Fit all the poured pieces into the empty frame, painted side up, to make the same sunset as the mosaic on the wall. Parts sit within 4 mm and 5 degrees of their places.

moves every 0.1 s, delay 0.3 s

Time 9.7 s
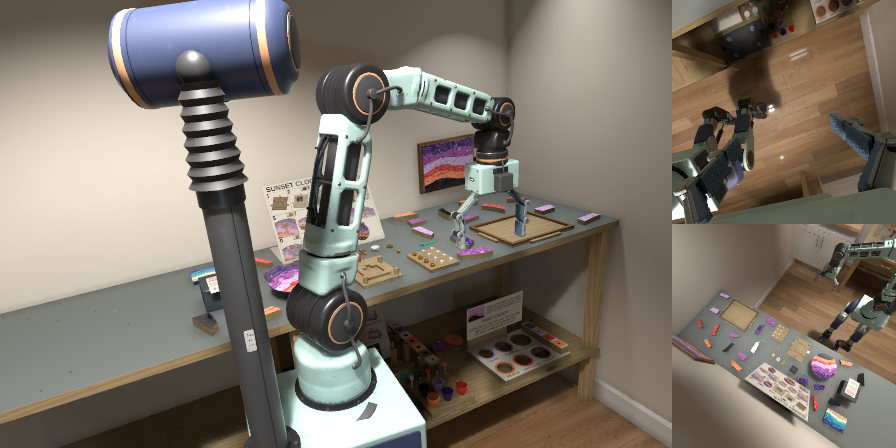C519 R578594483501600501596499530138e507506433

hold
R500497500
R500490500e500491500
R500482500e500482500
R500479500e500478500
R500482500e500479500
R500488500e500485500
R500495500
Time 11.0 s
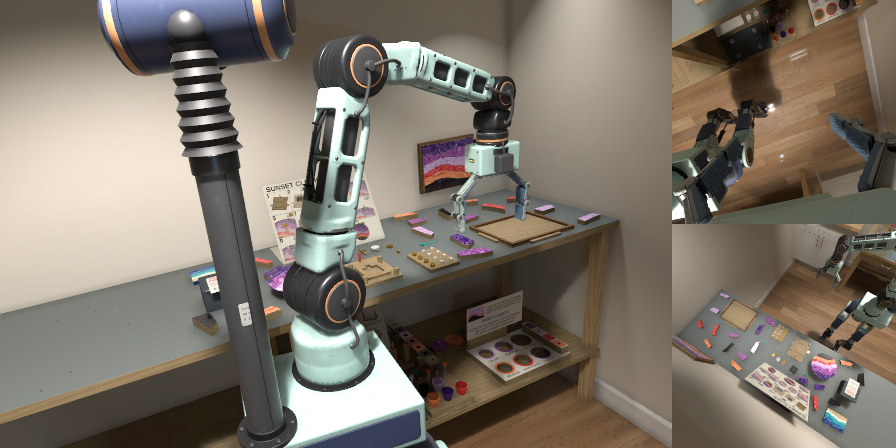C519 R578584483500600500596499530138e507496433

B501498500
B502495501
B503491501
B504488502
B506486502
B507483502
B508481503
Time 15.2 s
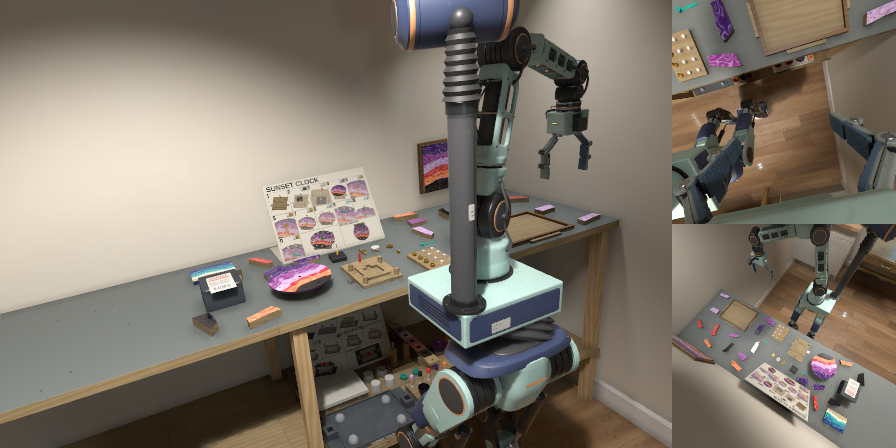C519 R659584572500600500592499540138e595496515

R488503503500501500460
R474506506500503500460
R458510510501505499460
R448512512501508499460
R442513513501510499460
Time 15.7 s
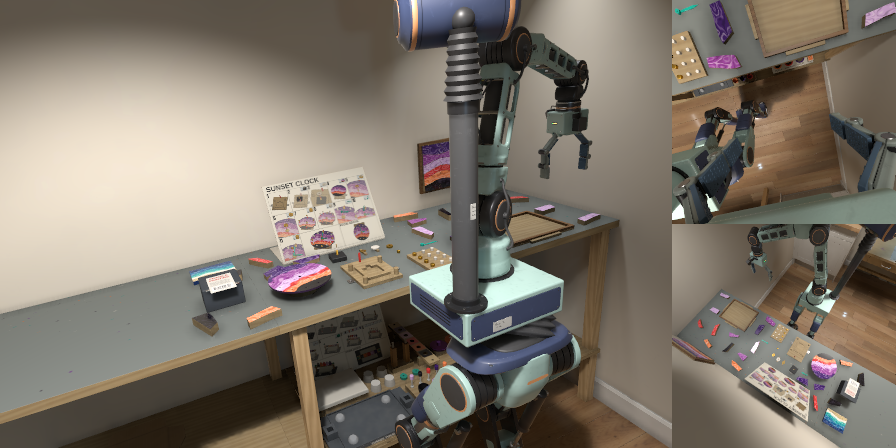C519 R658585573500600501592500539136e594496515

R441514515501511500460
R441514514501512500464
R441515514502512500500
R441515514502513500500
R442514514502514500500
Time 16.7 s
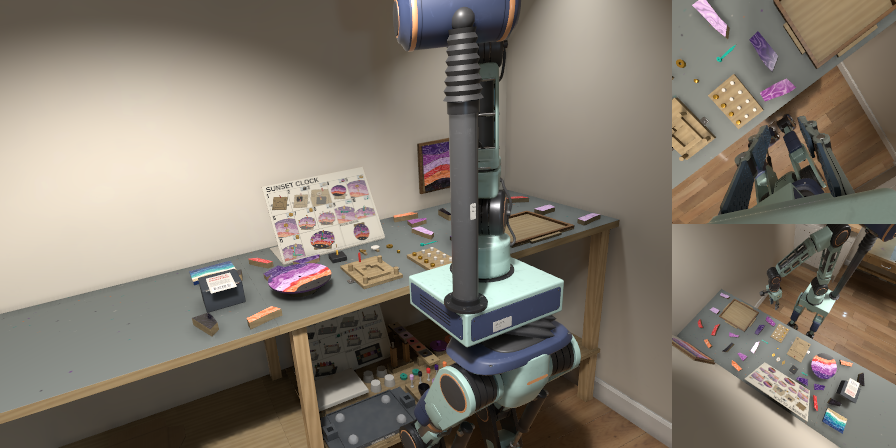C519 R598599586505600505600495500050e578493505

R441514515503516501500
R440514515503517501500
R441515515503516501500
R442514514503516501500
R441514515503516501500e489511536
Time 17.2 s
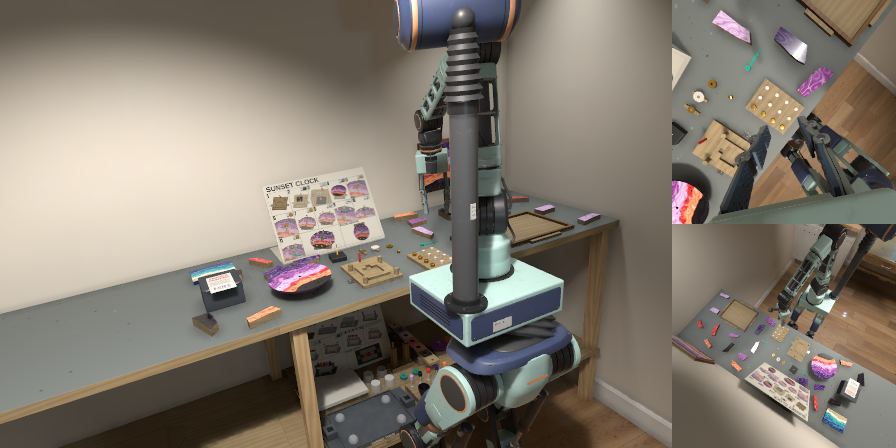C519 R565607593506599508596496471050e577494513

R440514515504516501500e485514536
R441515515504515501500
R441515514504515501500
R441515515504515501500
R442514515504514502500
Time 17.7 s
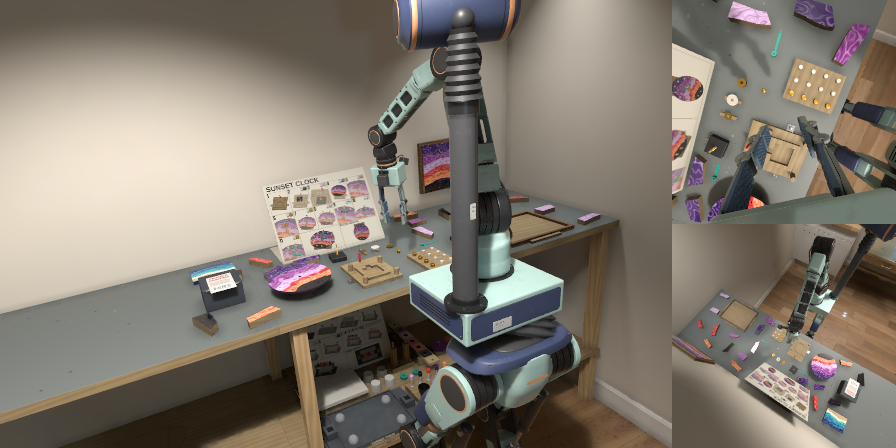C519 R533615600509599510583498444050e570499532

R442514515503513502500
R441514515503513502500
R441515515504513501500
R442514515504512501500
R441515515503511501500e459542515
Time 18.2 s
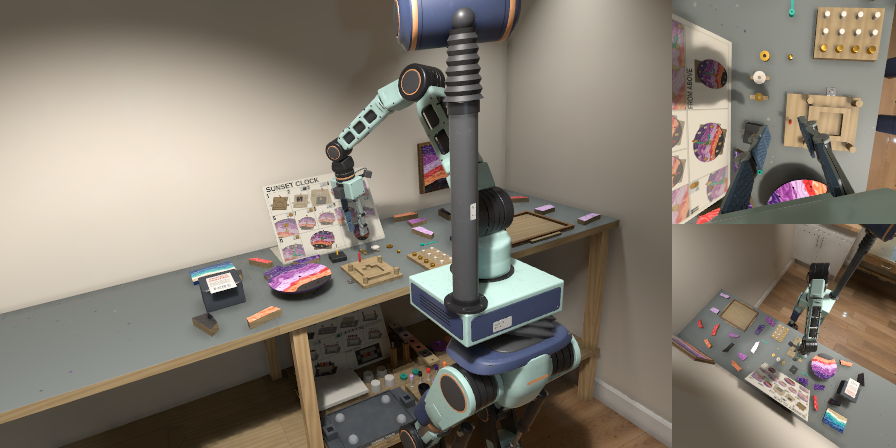C519 R500623607511599513565503424050e552512548

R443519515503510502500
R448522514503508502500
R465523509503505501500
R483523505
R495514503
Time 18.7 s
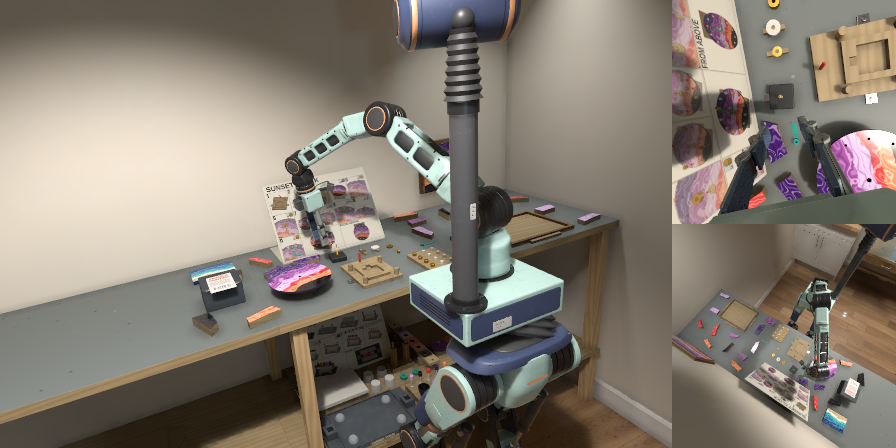C519 R468632614513598515547508412050e528534557

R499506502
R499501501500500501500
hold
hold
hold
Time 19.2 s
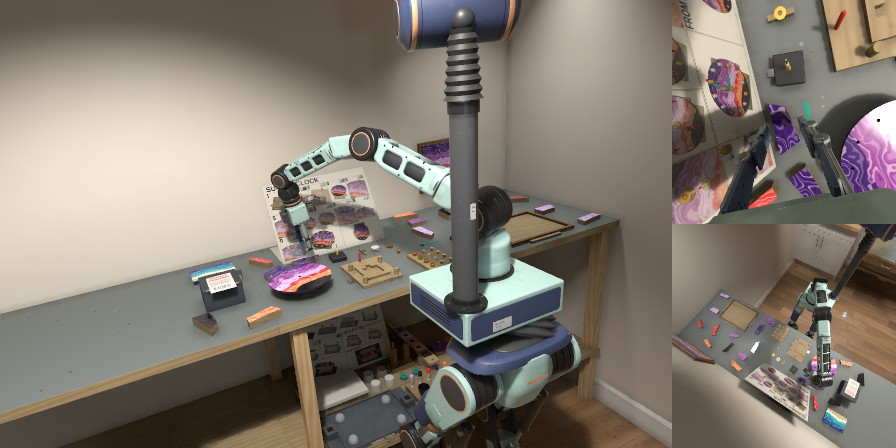C519 R458641616513598517543510410050e519547558

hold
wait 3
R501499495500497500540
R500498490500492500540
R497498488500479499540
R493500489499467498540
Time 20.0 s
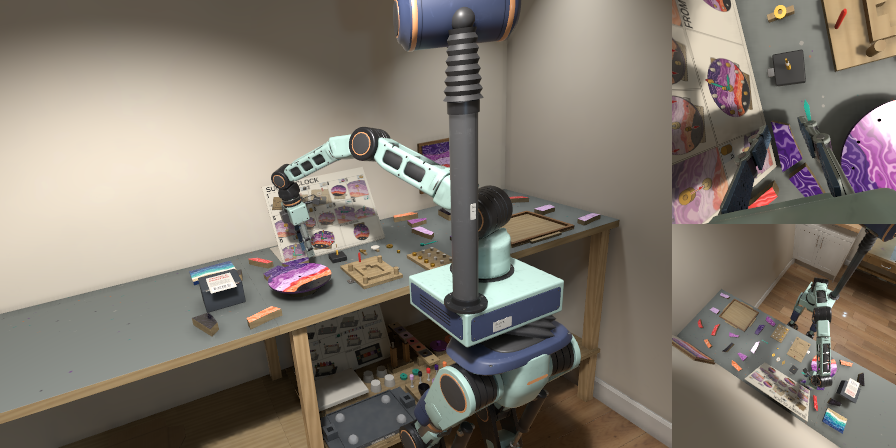C519 R458641616512598517543510410050e519547558

R491501492500461498539
R489501495500459498500e511493504
R488501497501458497500e509497506
R488502499502459496500e507499505
R489501501503466497500e505500505
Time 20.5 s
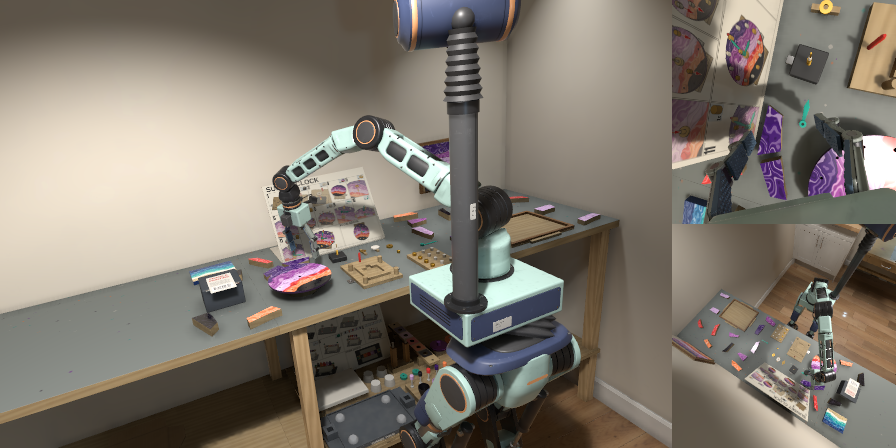C519 R455641611505598521582508443108e522540556

R491501504502476498500
R491503509501486499500
R492505510
R495504508
R497502504
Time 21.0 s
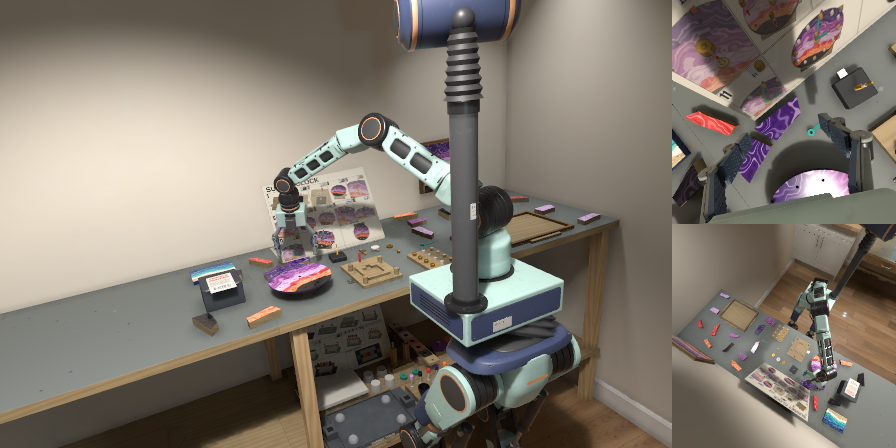C519 R450641611496597525600504499112e526540559

hold
hold
hold
hold
hold
R499506501
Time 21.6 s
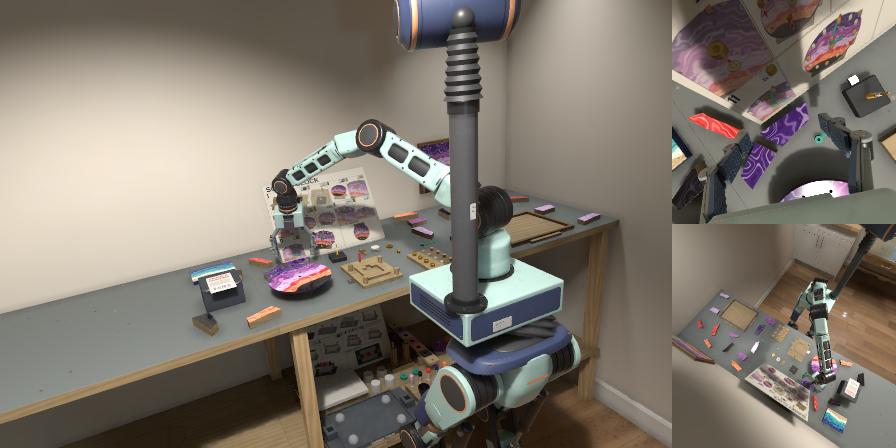C519 R447643614496597525600504503112e524544560

R499513502
R499517502500500499500
R499515501
R499510500
R500506500
hold
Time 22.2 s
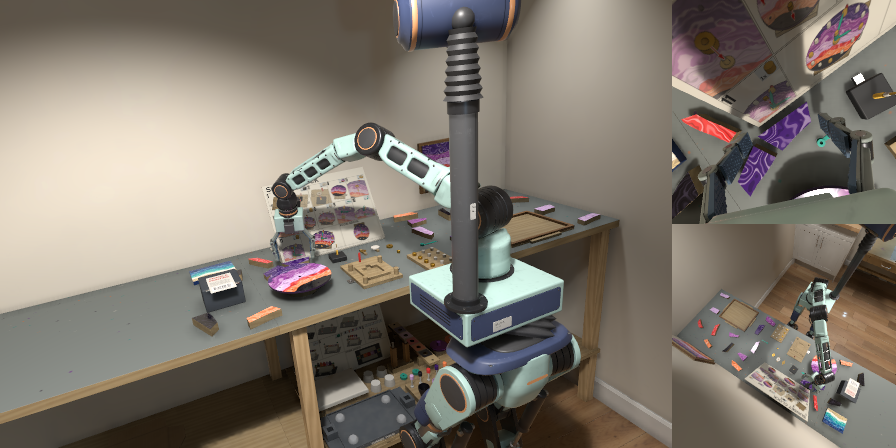C519 R447647615496597525600503503112e523547561

hold
R500500500500500500460
R500500500500500500460
R500500500500500500460
R500500500500500500460
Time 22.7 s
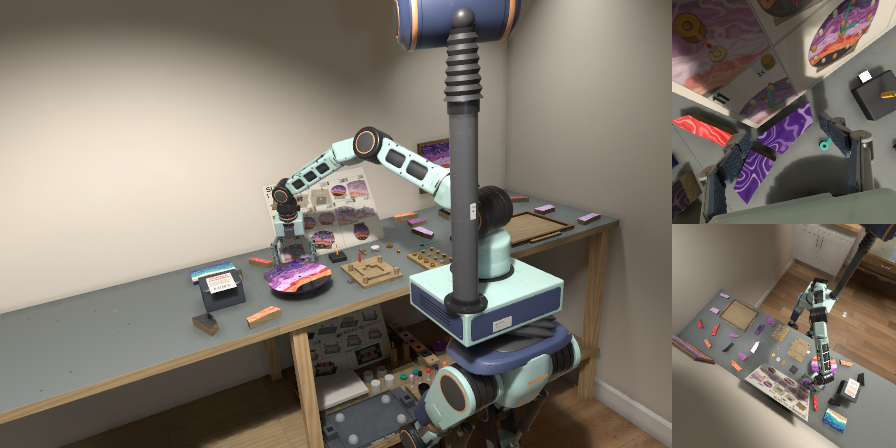C519 R446650615497597526600503503112e522549561

R500500500500500500490
R500500500500500500490
R500500500500500500490
hold
hold
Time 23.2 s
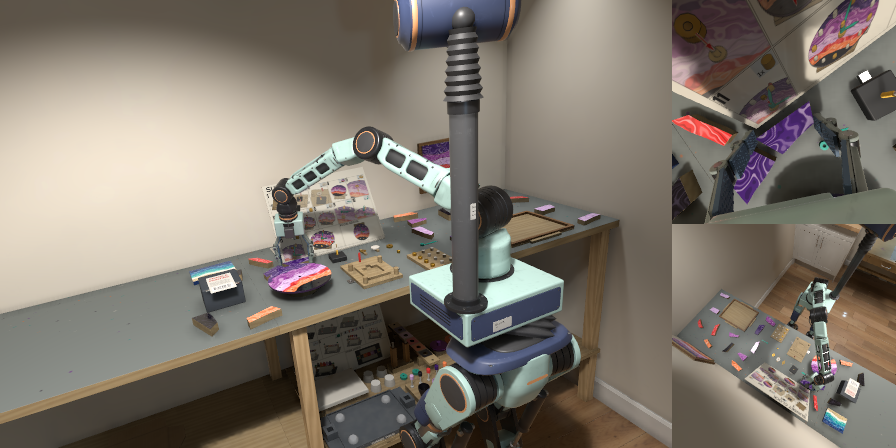C519 R446650615496597526600503503095e522549561

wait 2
R500494500
R501486500
R504470501
R510459502500500500500
R526459506
R544471510e537466503
R554485513e542470505
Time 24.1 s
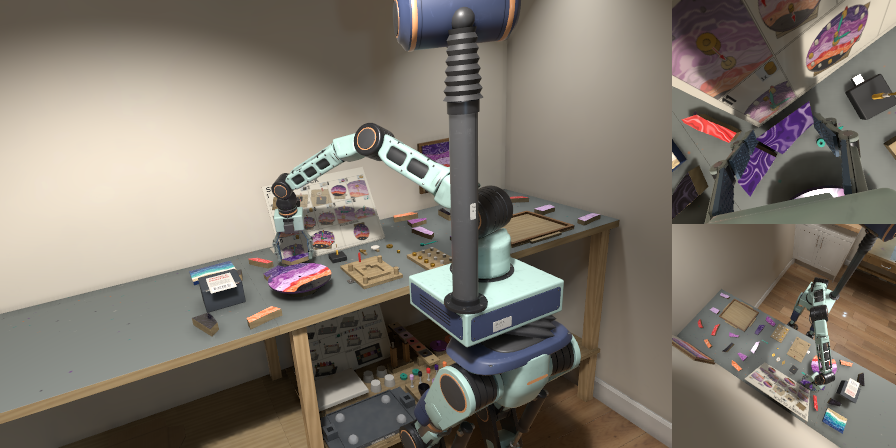C519 R447644615496597526600503503095e523545560

R559495515e541475503
R560500514e539479501
R560500514
R560499515
R559500514
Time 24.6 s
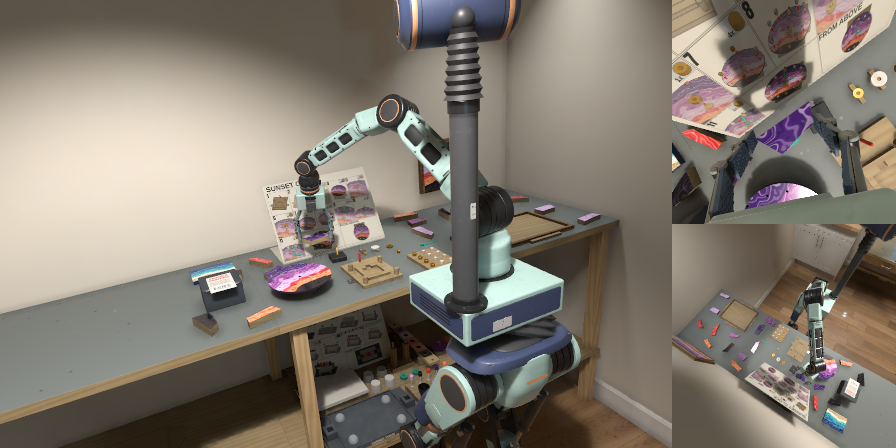C519 R466631620496596526600504503095e542528561

R559500514
R558500514500499500500e535491499
R560500515e536493499
R559500515e534494498
R559500514e532496498
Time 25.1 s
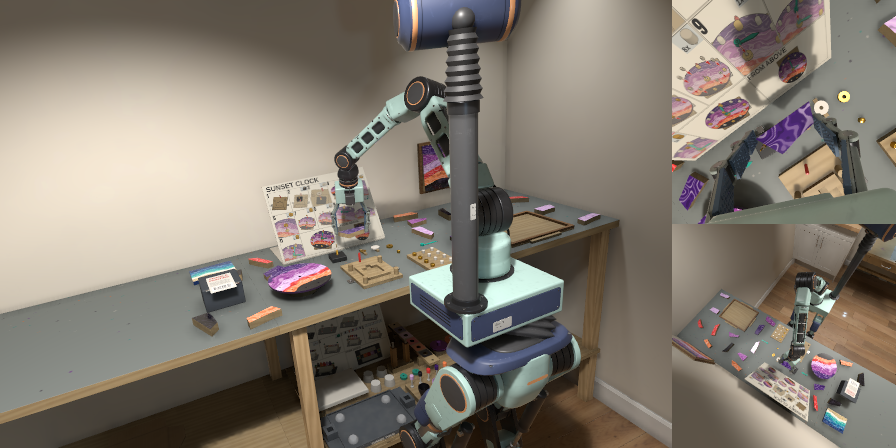C519 R502631630496596526600503503095e561519560

R559500514e532498497
R559500514
R560500515
R559499515
R559500515
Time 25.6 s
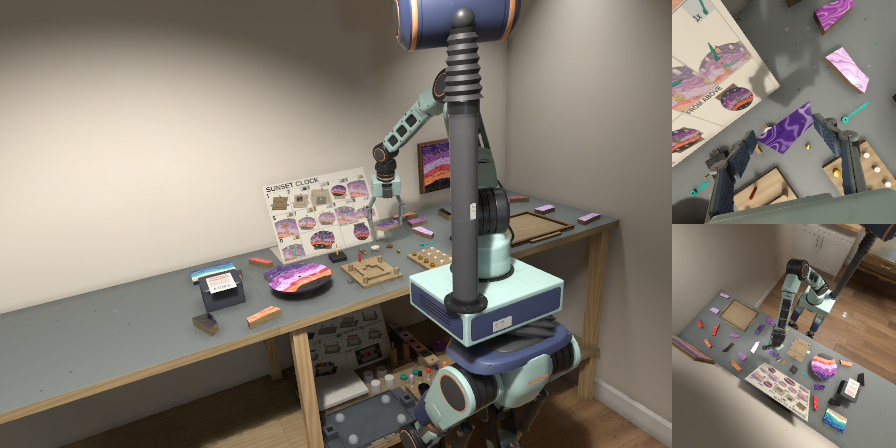C519 R534631638495597526600504504095e580516559

R559500514e532507499
R558500514e533509499
R560500515
R559500515
R558500515
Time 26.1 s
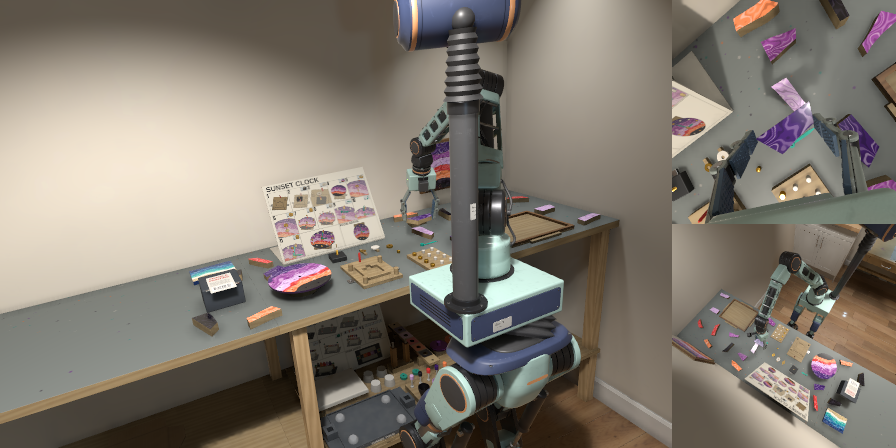C519 R566631647496597526600504504095e597518558

R560500515501500499500
R559501514
R559500514e527522502
R559500515
R560500515
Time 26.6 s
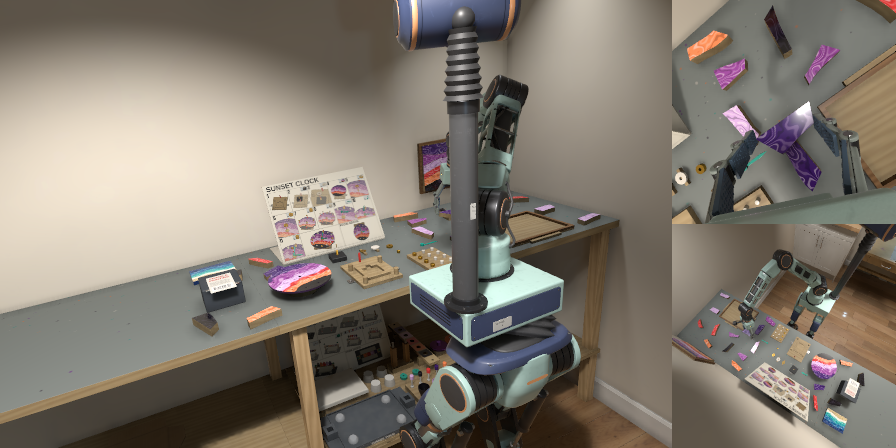C519 R599631656496597526600503504095e612525559

R560500515
R558502515
R554511514
R547520512
R530525508
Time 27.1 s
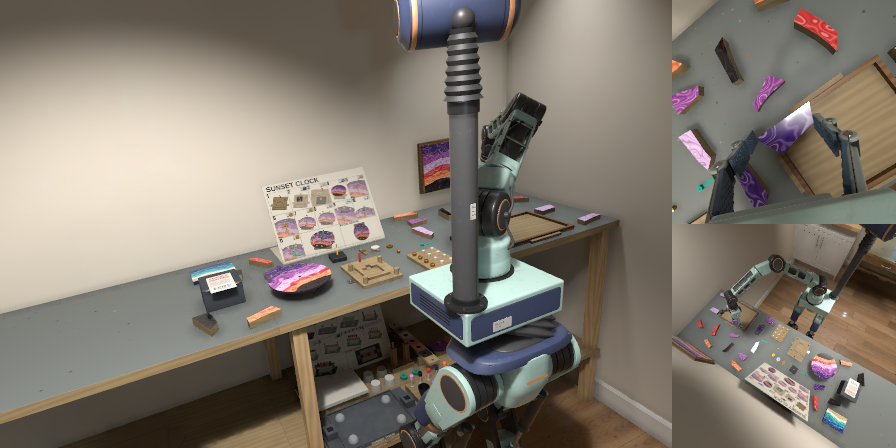C519 R631631664496597525600503505095e625540562

R512524504501500499500
R502515502
R500506501
R500501500
hold
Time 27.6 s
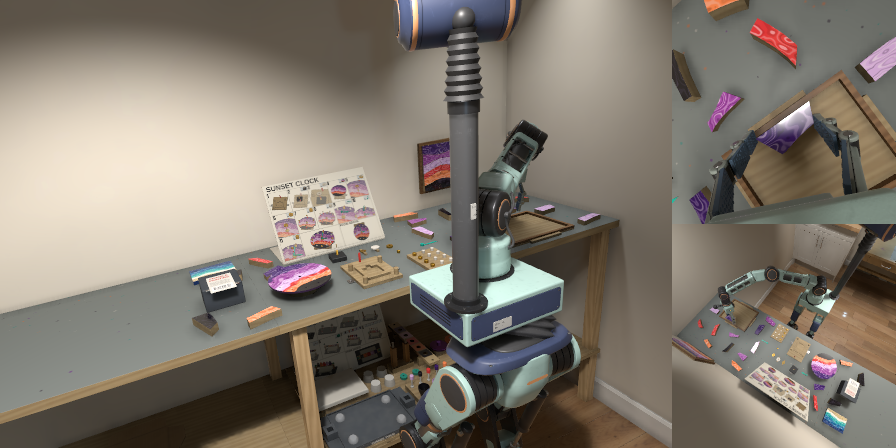C519 R651641669496597526600503505095e629558568

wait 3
R500501500
R500503499
R500505499499500500500
R500506499
R500506500
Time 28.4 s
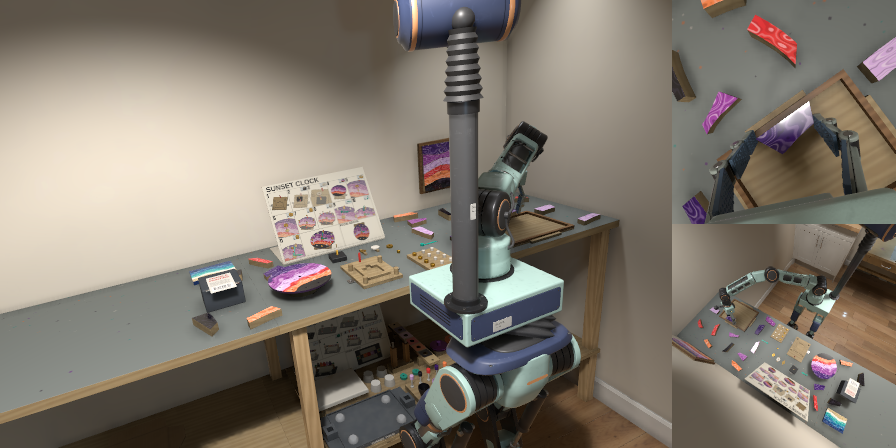C519 R651643669496596526600503505095e629558568

R500506499
R500506500
R500506500
R500506500
R499504500
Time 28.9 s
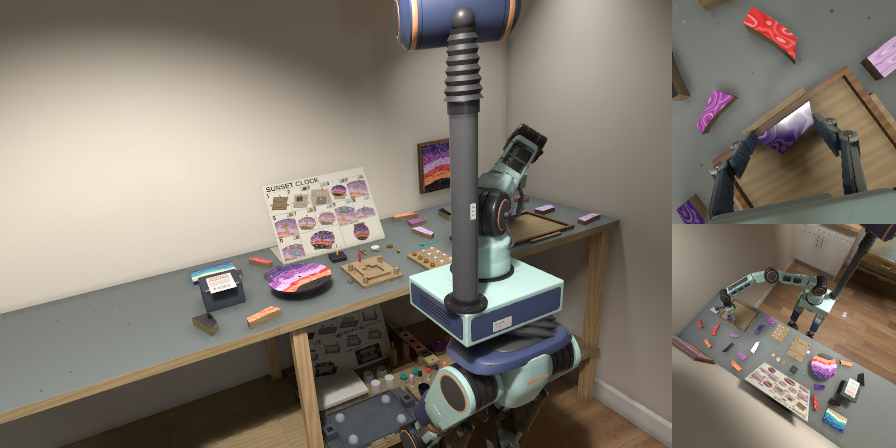C519 R651646669496597525600503505095e629560569

R499503501
R499501502
hold
R500501501
hold
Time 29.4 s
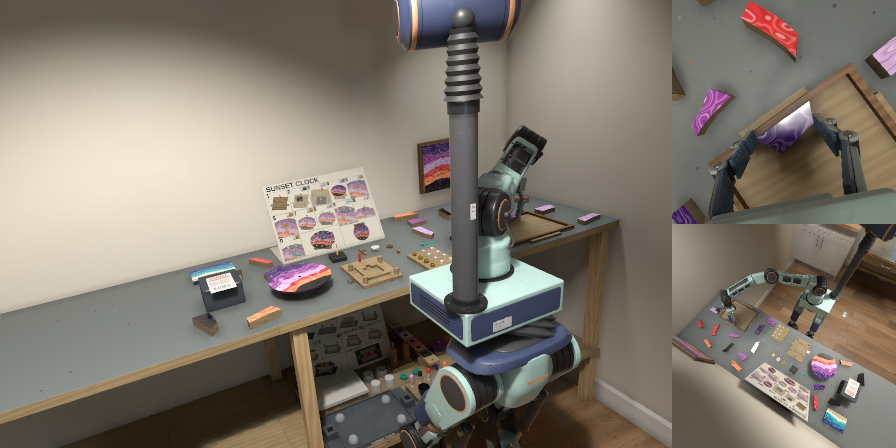C519 R651648669496597525600503505095e629561569

R500500500
hold
hold
R500500500500500500510
R500500500500500500508
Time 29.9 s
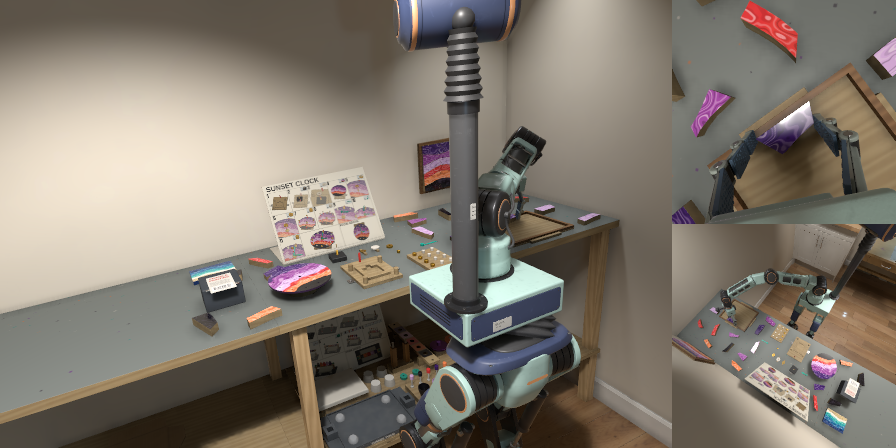C519 R651649670496597525600503505095e629562570

hold
hold
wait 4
R500495500
R498487499
R490477492499498499500e502478492
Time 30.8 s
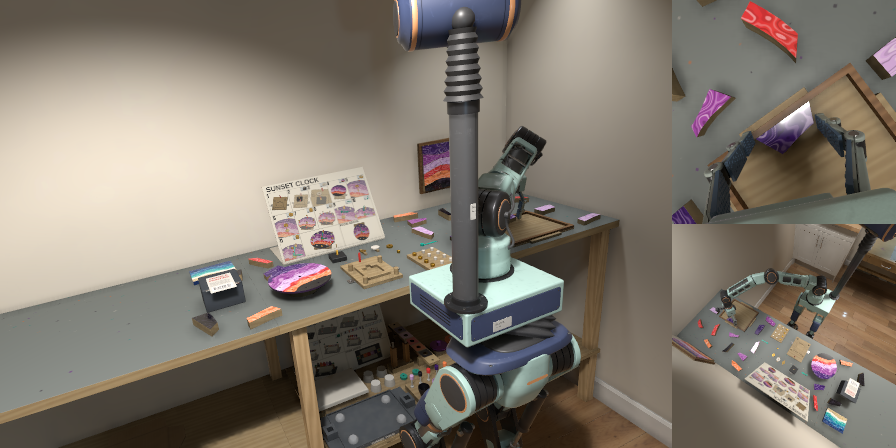C519 R651649670496597525600503505103e629562570

R478472484497495499460e500466486
R465478475495492498460e496459484
R454489467493489497460e492459484
R449497463492487497468
R450499463491486497500
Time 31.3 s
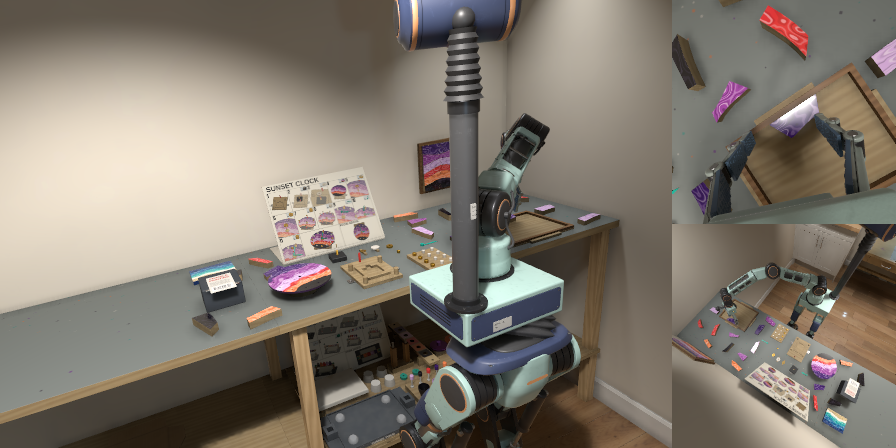C519 R646640666496597524600502508102e629553566

R450500463491486498500
R448500463491487499500
R450501464492488499500e486482494
R453503467493490499500e488486496
R466508476495494500500
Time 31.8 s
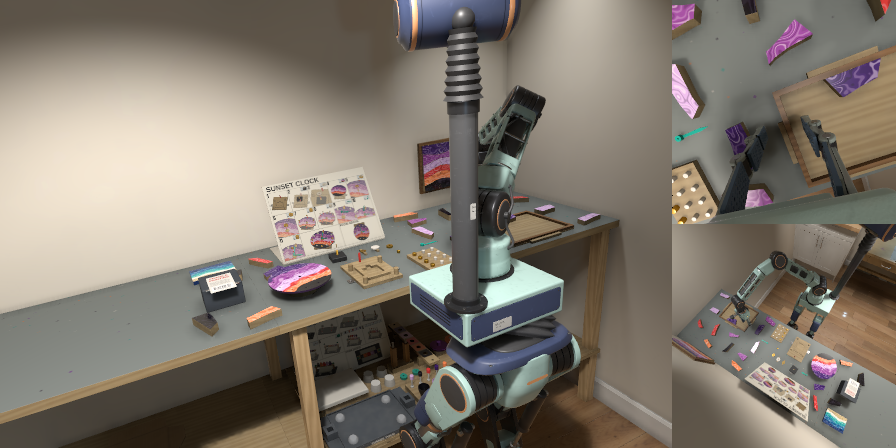C519 R618637645499600509594498533061e622533559

R479512486
R491509493
R496504497
hold
hold
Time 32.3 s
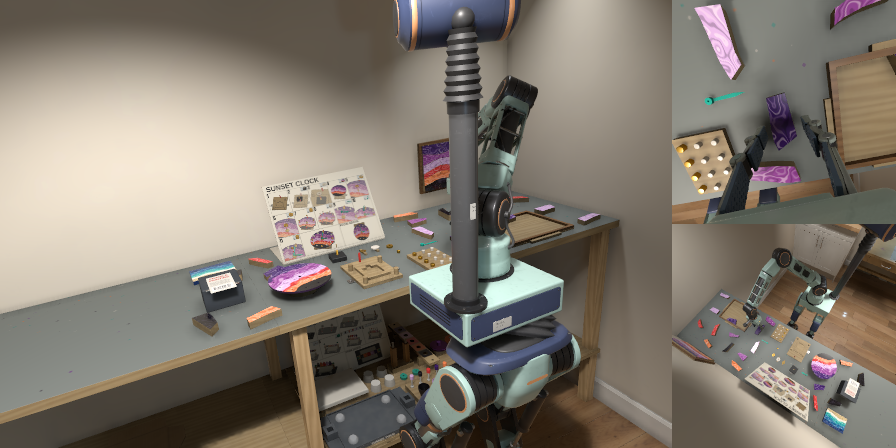C519 R600641631500600500590500544060e616526557

hold
hold
hold
R499507501500499500500
R499514501
R499517501
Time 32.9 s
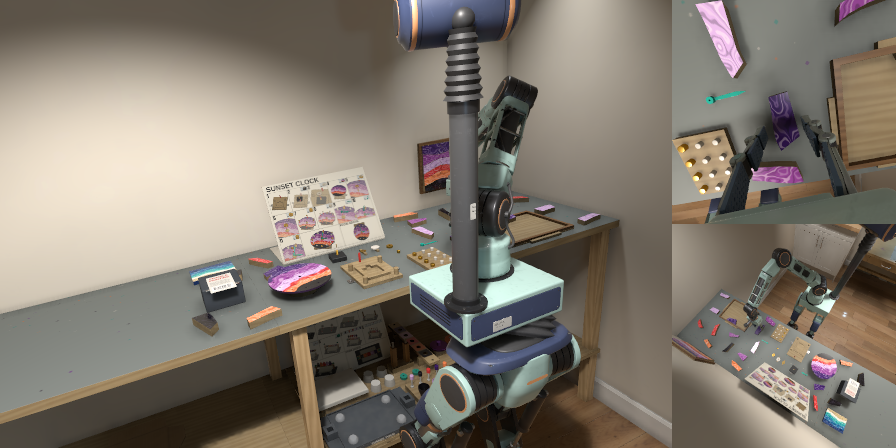C519 R600641631500600500590500544061e616526557

R499515500
R500510500
R500506500
hold
hold
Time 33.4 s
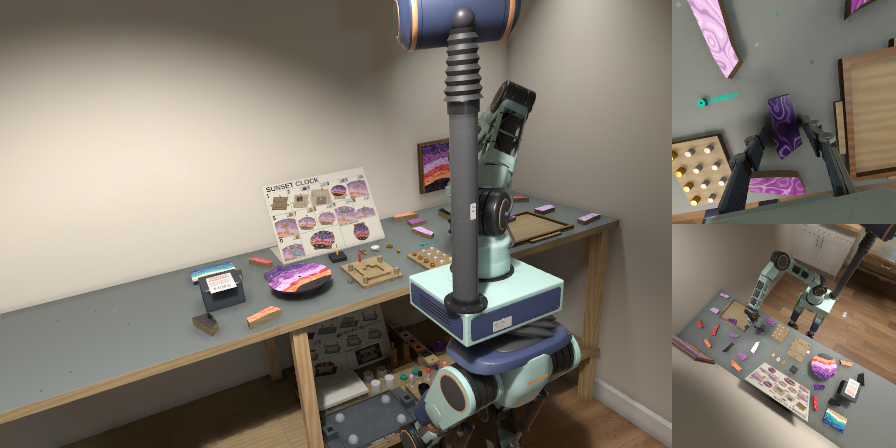C519 R599648631500600500589500545061e616529560

R500500500500500500460
R500500500500500500460
R500500500500500500460
R500500500500500500460
R500500500500500500460
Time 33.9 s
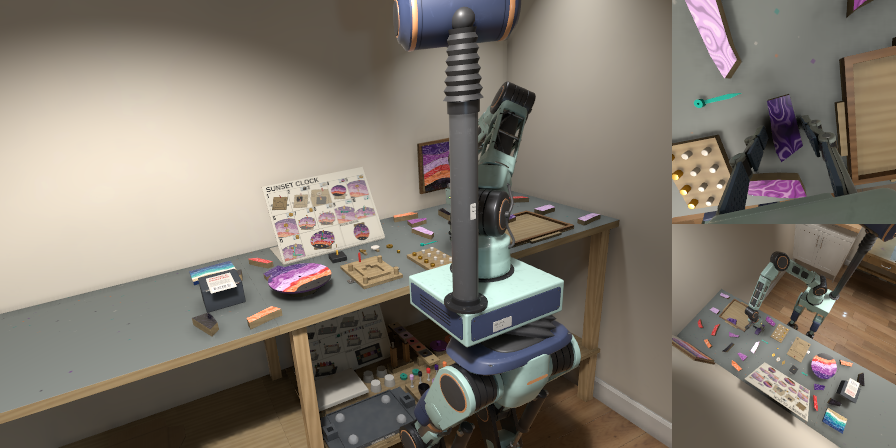C519 R599649631500600500589500545058e616530560

R500500500500500500490
R500500500500500500490
R500500500500500500490
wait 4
R500494500
R501486500500499500500
R504475503500491500500
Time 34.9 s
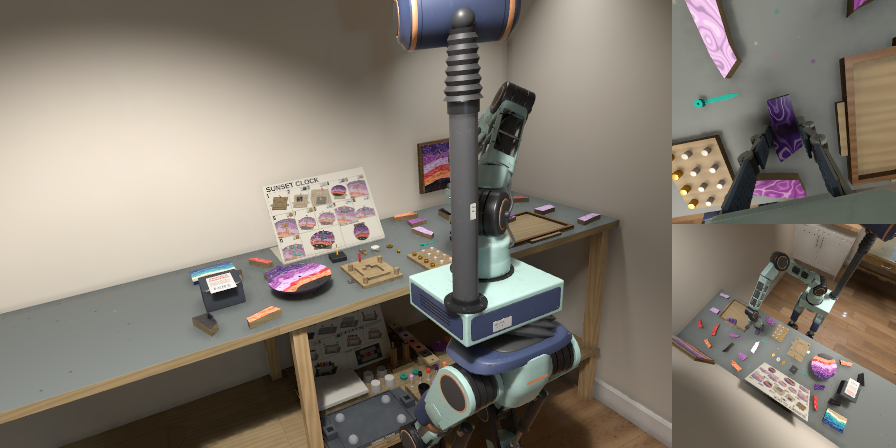C519 R599649631500600500589500545044e616530560

R509468507500481500500
R521471517500468500500
R532480526500457500500e522522504
R538491530500452501500
R538498529500452500500
